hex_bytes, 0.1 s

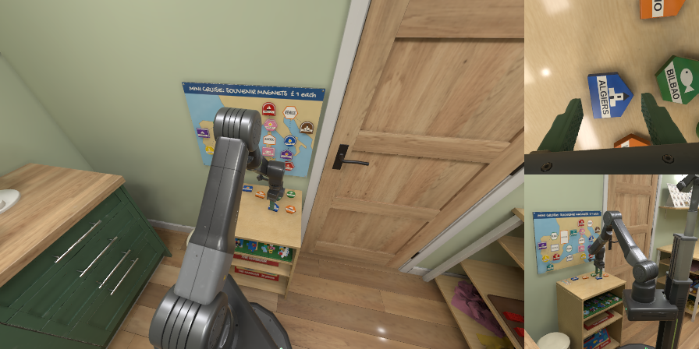R 64 705 609, 0 100 0, 40 0 92, 58. Base. Head -40 40. Camera 742, 0 64 77, 100 0 0

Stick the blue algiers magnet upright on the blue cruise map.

804800844800800800783800800800800800
